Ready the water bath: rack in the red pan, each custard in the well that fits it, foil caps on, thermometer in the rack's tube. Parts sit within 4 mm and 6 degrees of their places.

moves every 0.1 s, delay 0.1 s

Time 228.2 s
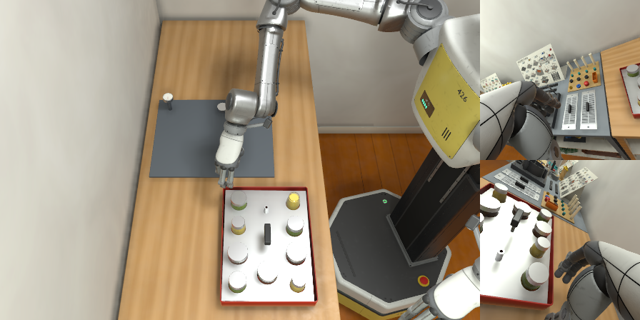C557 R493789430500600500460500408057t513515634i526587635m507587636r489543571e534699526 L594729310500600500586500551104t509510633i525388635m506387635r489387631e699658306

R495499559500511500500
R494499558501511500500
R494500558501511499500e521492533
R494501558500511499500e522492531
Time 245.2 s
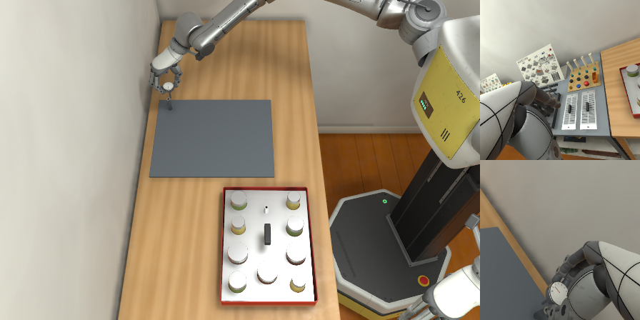C557 R439782510500600501408500461031t515526634i526573635m507573635r489545562e541694540 L593728310500600500586500551104t509510633i525388635m506387635r489387631e700659307

R538492453t501513497r499501499
R538494453t501513497
R537496454t501513497
R537497454t501513497
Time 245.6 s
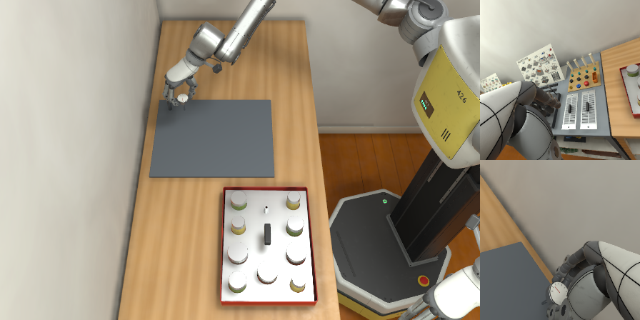C557 R454776490500600501408500461031t515526634i526573635m507573635r489546560e544687544 L594728310500600500586500551104t509510633i525388635m506387635r489387631e699659307

R537498453t501513497
R537498453t501513497e495503493
R536499454t501513497
R536499454t501513497
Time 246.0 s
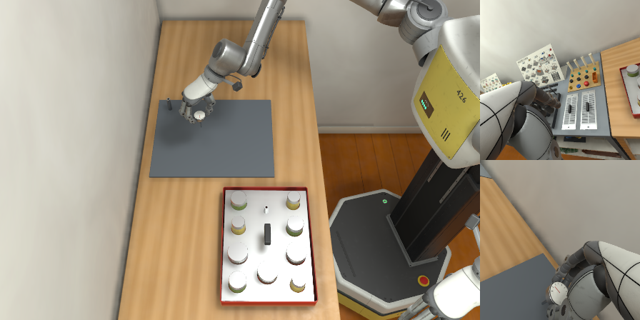C557 R469776471500600501408500462031t515526634i526573635m507573635r488546560e544689544 L593728310500600500586500551104t509510633i525388635m506387635r489387631e699659306

R537500454t501513497
R537499454t500513497e488506480
R536500454t500513497e486505475
R536500454t500513497e485505470
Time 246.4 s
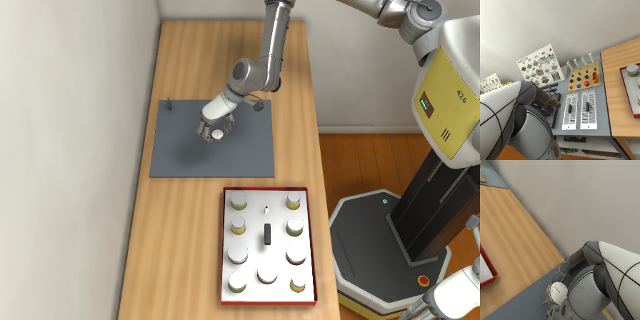C557 R482776454500600501408500462031t515526634i526573635m507573635r488546560e540692538 L593728310500600500586500551104t509510633i525388635m506387635r489387631e699659306

R536500454t500513497
R536501454t500513497
R537502454t500513497e486511462
R537503455t500513497e487510459
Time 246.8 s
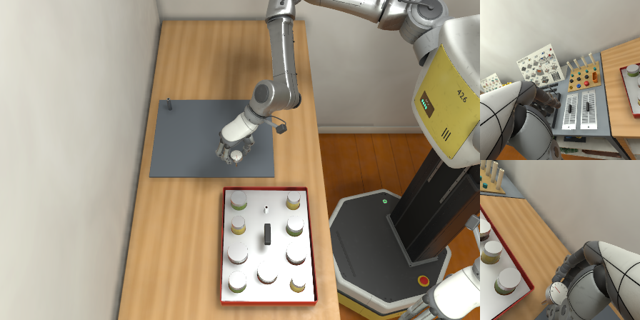C557 R498776432500600500408500462031t515526634i526573635m507573635r488546560e534695526 L594728310500600500586500551104t509510633i525388635m506387635r489387631e699658306

R536504456t500513497e489510456
R534506458t500513497e490512456
R529508464t500513497e493514459
R522509473t500513497e496513468
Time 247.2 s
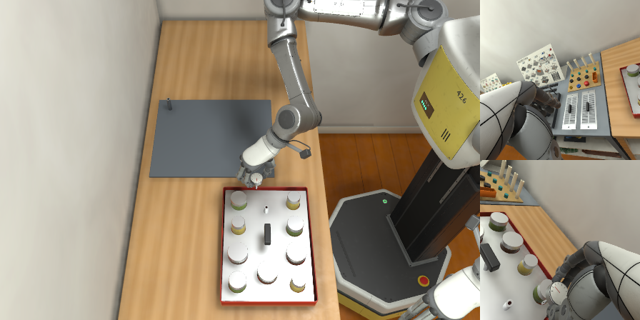C557 R513778414500600501408500461031t515526634i526573635m507573635r488546560e530699509 L594728310500600500586500551104t509510633i525388635m506387635r489387631e699659307

R513513485t500513497e498513480
R506514495t500513497e500512491 Le498502498
R502508501499500500500t500513497e500507496
R501502502t500513497e500502498
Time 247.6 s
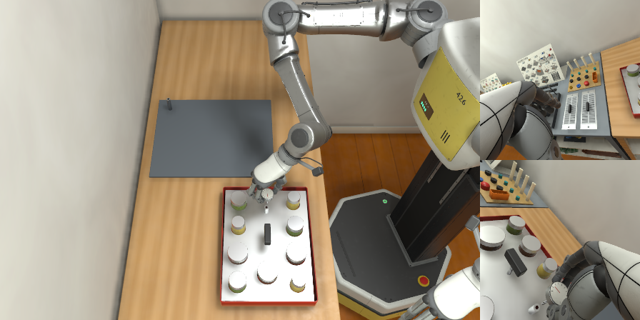C557 R519783405500600501408500461031t515526634i526573635m507573635r488546560e529705500 L594729309500600500586500551104t509510633i525388635m506387635r489387631e700660307

Rt500513497e500502499
Rt500513497
Rt500513497
Rt500513497
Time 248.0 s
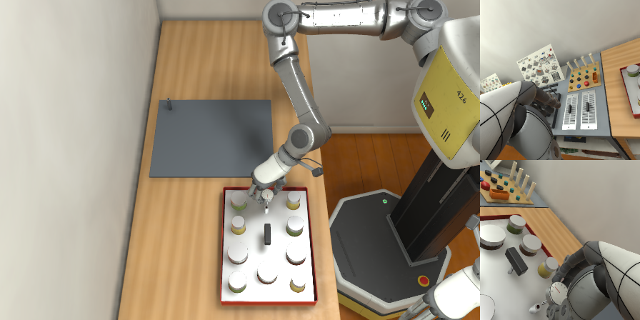C557 R519784406500600500408500461031t515526634i526573635m507573635r488546560e529705500 L594728310500600500586500551104t509510633i525388635m506387635r489387631e699659306

Rt500513497
R500499502t500513497
R500499503t500513497
R500499503500501500500t500513497
R501499502t500513497
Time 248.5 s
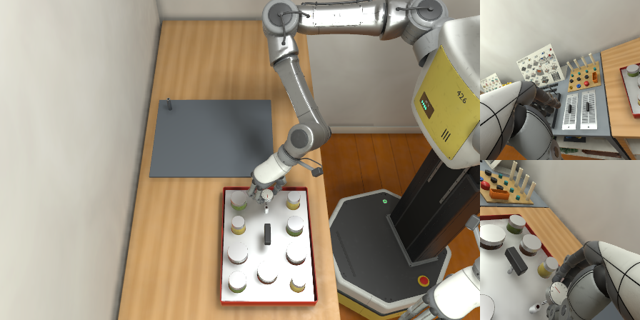C557 R519784406500600500408500461031t515526634i526573635m507573635r488546560e529705500 L594728310500600500586500551104t509510633i525388635m506387635r489387631e699659306

Rt500513497
Rt500513497
R501501501t500513497
R502506500t500513497
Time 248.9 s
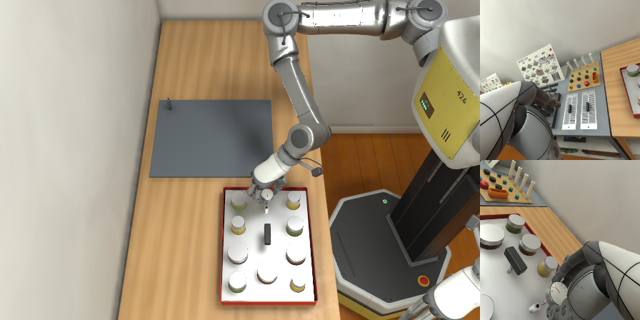C557 R519784406500600500407500462031t515526634i526573635m507573635r488546560e529705500 L594728310500600500586500551104t509510633i525388635m506387635r489387631e699659306

R502510500t500513497
R501511500t500513497
R501512501t500513497
R501514502t500513497
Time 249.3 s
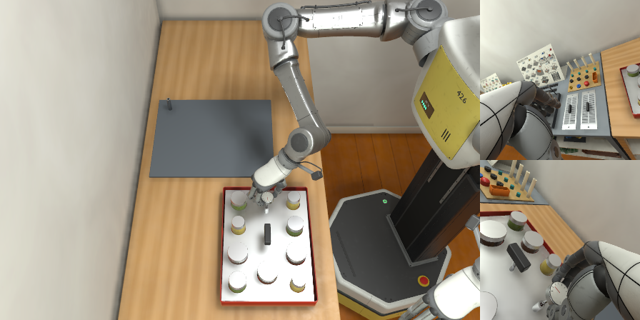C557 R519788405500600500407500462031t515526634i526573635m507573635r488546560e529708499 L594728310500600500586500551104t509510633i525388635m506387635r489387631e699659306

R501517502t500513497
R501520501t500513497
R501520501t500513497e502514496
R501517501t500513497e502512496
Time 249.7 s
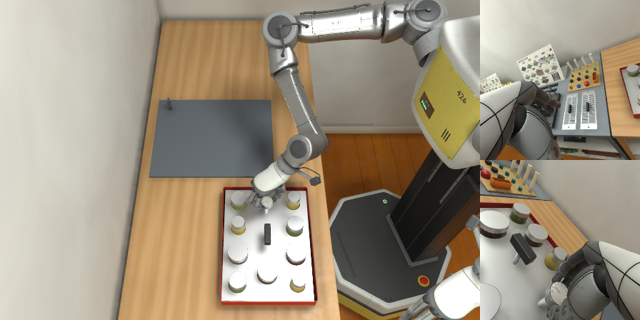C557 R519796406500600500407500462031t515526634i526573635m507573635r488546560e530714499 L594728310500600500586500551104t509510633i525388635m506387635r489387631e699659306

R500513501t500513497e501508498
R501508501t500513497
R501504501t500513497
Rt500513497
